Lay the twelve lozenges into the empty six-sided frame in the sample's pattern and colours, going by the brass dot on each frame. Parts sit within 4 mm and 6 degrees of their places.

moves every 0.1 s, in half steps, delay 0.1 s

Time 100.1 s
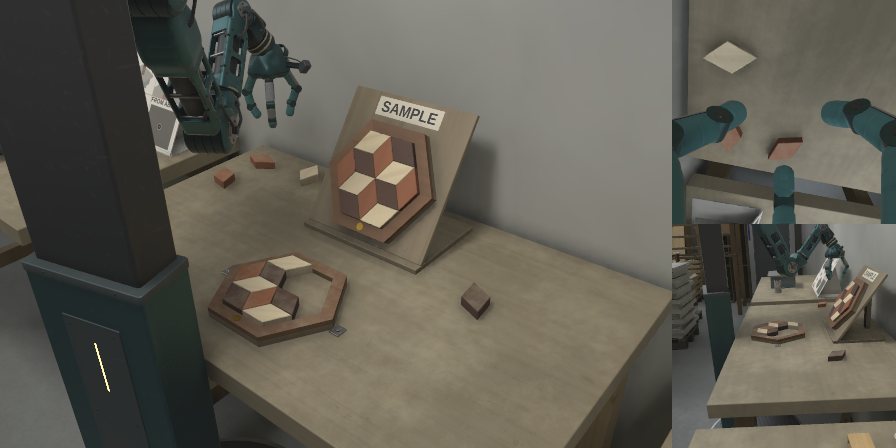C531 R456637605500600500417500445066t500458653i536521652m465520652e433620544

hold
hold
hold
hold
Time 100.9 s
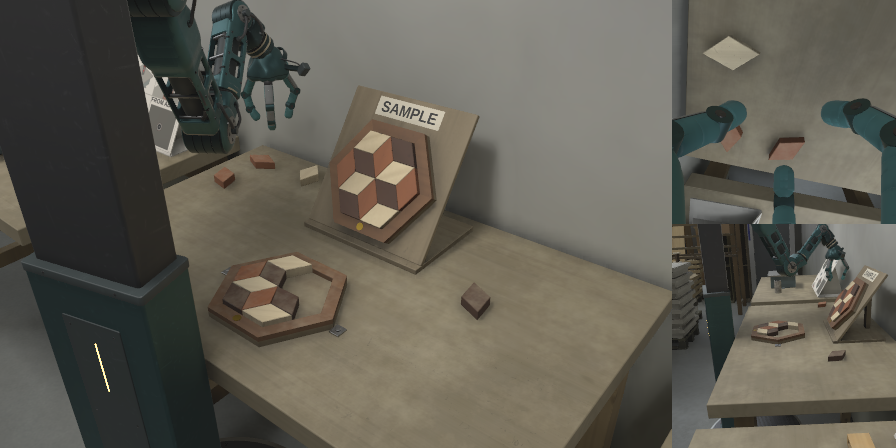C531 R455641607500600500418500443066t500458653i536521652m465520652e432620544

R480566563500486500500
R478572567502484500500
R478574569502484500500
R478574569502484500500
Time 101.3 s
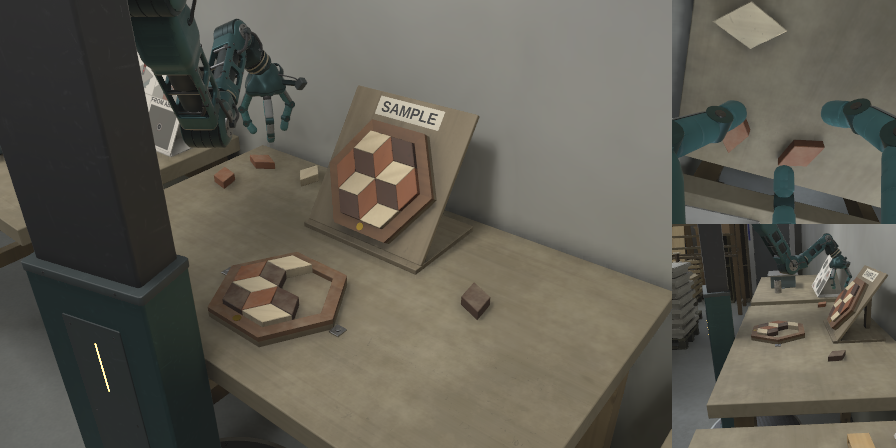C531 R451654620500600499424499435066t500458653i536521652m465520652e431618548

R478578569502484500500
R478580569502484500500
R480556563504486500500
R481528556504488500500
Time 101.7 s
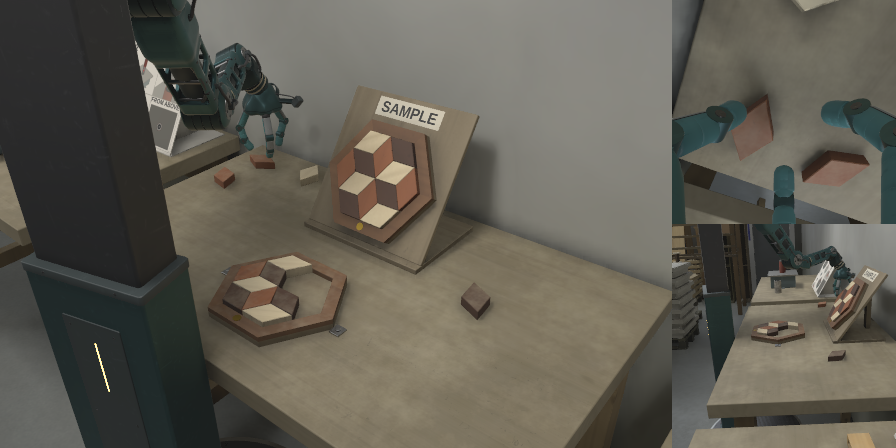C531 R446671635500600498432499426066t500458653i536521652m465520652e430612557

R485512544502490500500
R489506530502492500500
R494504516
hold
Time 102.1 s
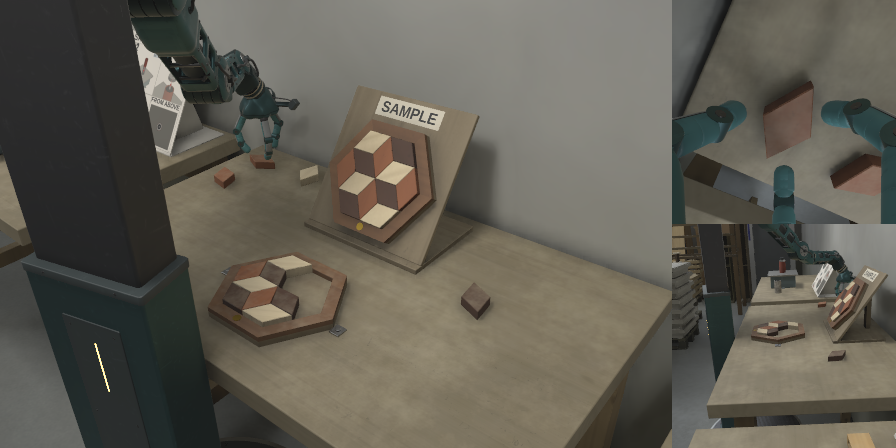C531 R443676645500600499438499421066t500458653i536521652m465520652e429603567

hold
hold
R500512492t500503500i498499500m502499500
R498526486500498500500t500505500i496498500m504498500
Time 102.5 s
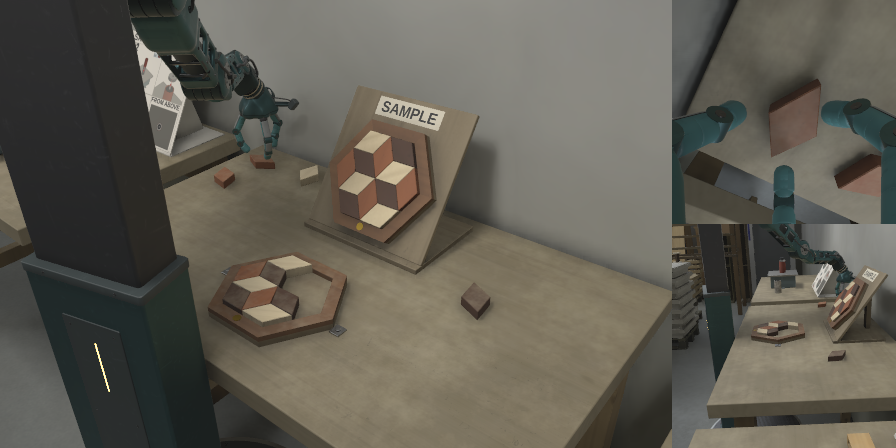C531 R443676645500600500439500421066t500458653i536521652m465520652e429602567

R496528488t500505500
R498522494t500505500i496498500m504498500
R498512498t500505500i496498500m504498500
Rt500505500i496498500
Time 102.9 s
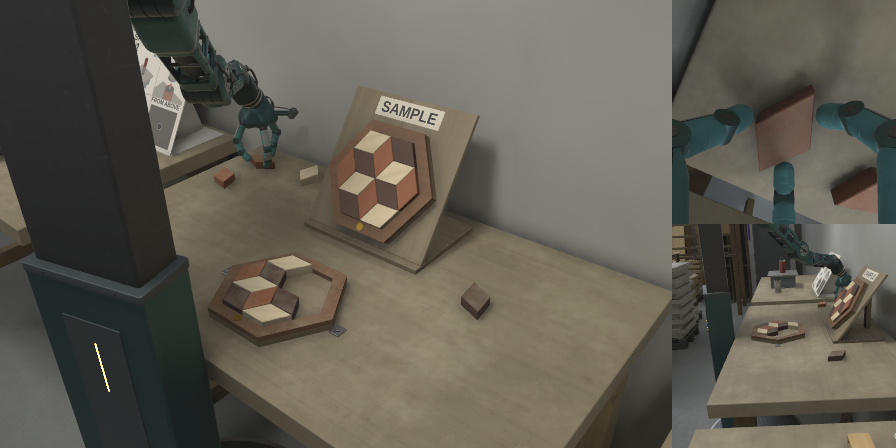C531 R442681643500600500439500421055t500465653i532518652m469518652e429603566

R500500500t500505500i496498500m503498500
Rt500500499i499500500m499500500
Rt500503499i496498499m504498499
Rt500507498i492495498m508495498
R500496500t500510497i489494496m511493496
R500480502
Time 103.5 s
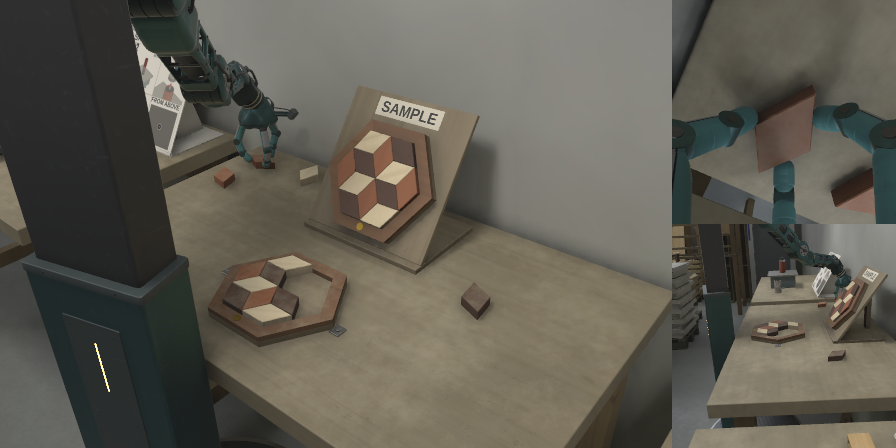C531 R442681643500600500439500421049t500468652i529517652m471517652e429603566

R500462498m510494497
R502452484500504500500
R503456466500510500500m509494497
R507464446502518502500
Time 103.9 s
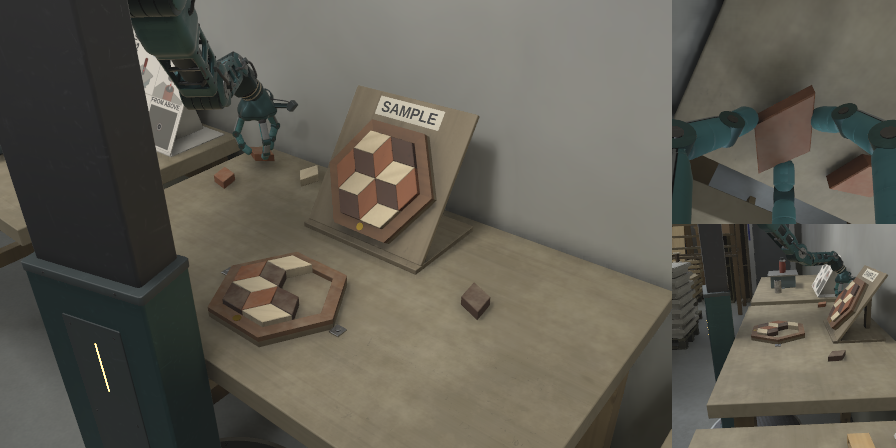C531 R442675642500600500438500421048t500468652i528516652m472516652e429607563

R510474426502526504500
R514486410502530504500
R517496398502534506500
R521500393500536506500
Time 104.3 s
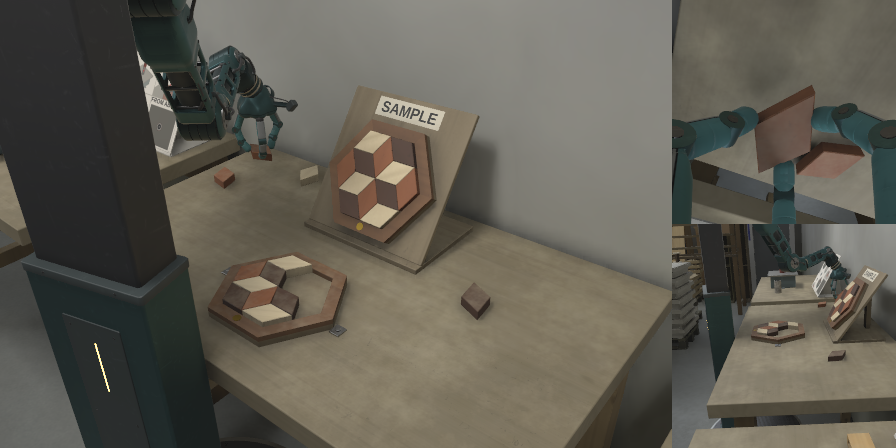C531 R444669627498600503426500433048t500468652i528516652m472516652e429618548

R523500395500536506500
R525502397500536506500
R527502395500536506500
R531500397500536506500
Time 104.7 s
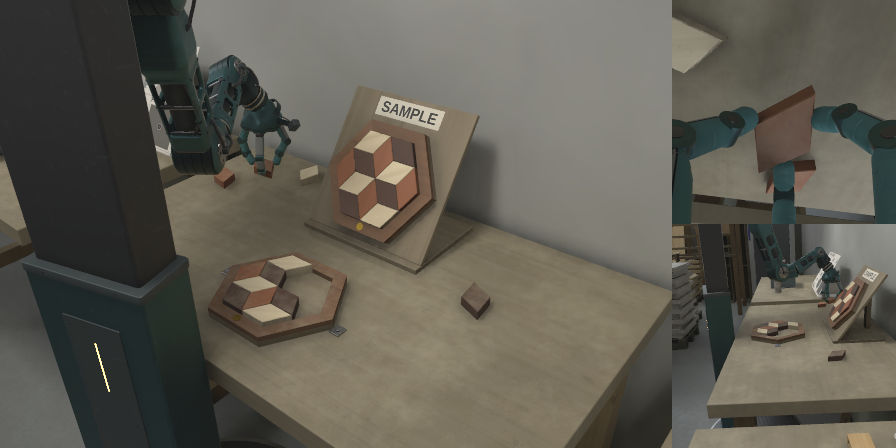C531 R448669605494600505411497455048t500468652i528516652m472516652e429626530

R531500397500536506500
R531502397500536506500
R531502397498536506500i491494497m509493497
R531500399498536508500i491494497m509493497
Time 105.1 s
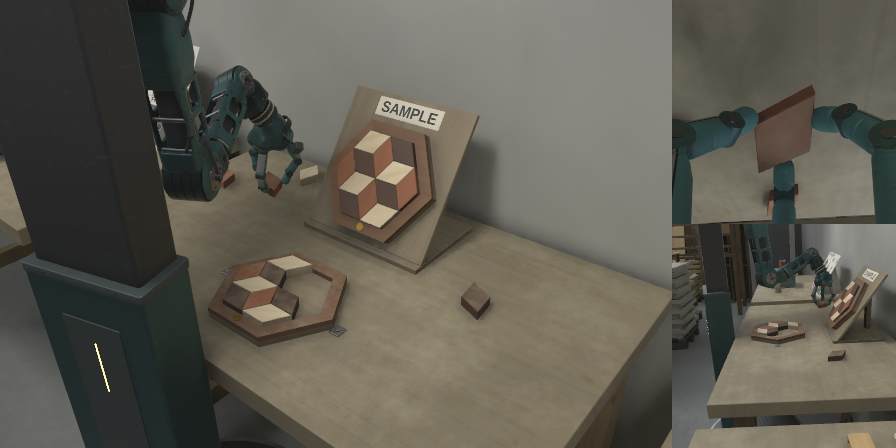C531 R455669582491599509402493480048t500468652i528516652m472516652e428630512

R531500399498536508500i491494497m509493497
R531500397498534506500i491494497m509493497
R531500397498534506500i491494497m509493497
R529500397498534508500i491494497m509493497
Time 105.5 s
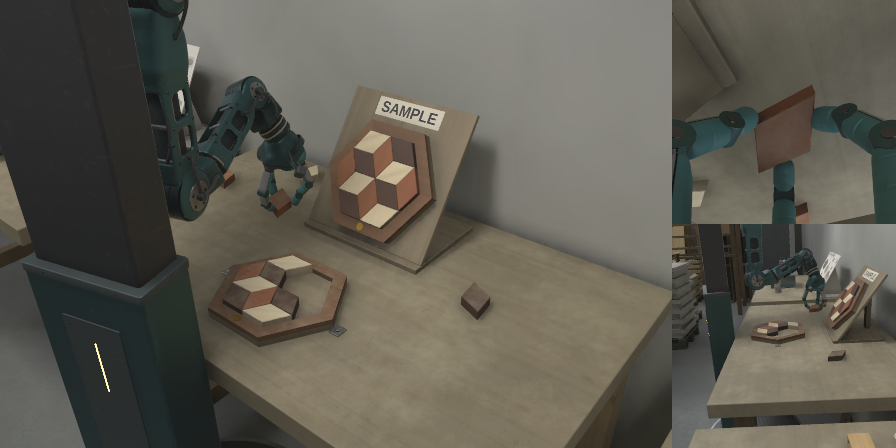C531 R461669560488599511401487506048t500468652i528516652m472516652e424630498

R529502397496536508500i491494497m509493497
R527502397496536508500i491494497m509493497
R525500397496534508500i492494497m509493497
R523502395496534508500i492494497m509493497
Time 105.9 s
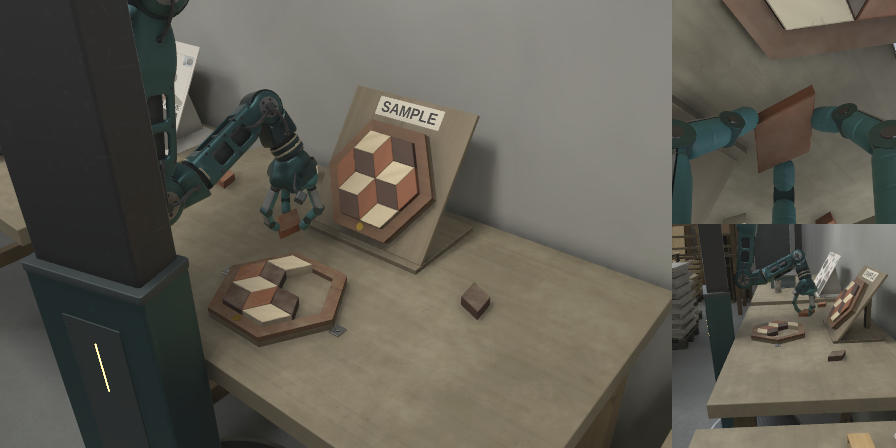C531 R467669538485598514407481532048t500468652i528516652m472516652e414629492

R521504395496534508500i492494497m509493497
R518504404496530508500i492494497m508493497
R514504414496528508500i492494497m508492497
R510504432496522506500i492494497m508492497
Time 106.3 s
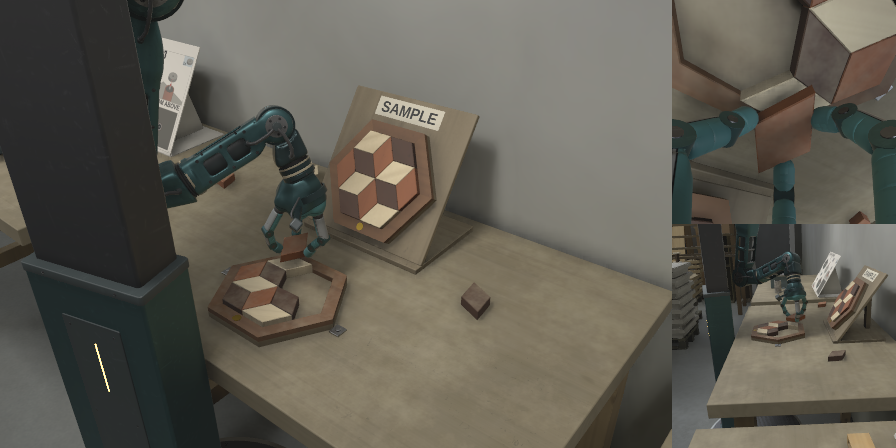C531 R471669516482597517420475554048t500468652i528516652m472516652e407628498

R507502452496514504500i492494497m508492497
R505500474496506502500i492494497m508492497
R502500490i492494497m508492497
Ri492494497m508492497
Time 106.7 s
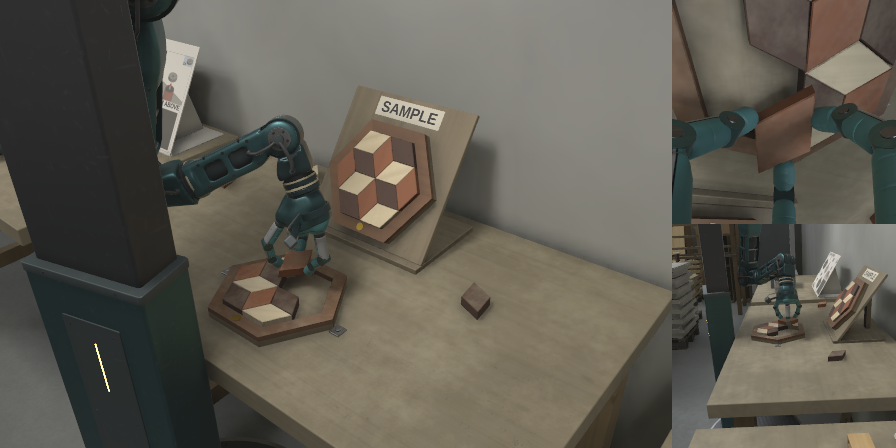C531 R472670505480596518428474564048t500468652i528516652m472516652e408628503

Ri492493497m508492497
Ri492493497m508492497
R502504500i492493497m508492497
R504510498i492493497m508492497
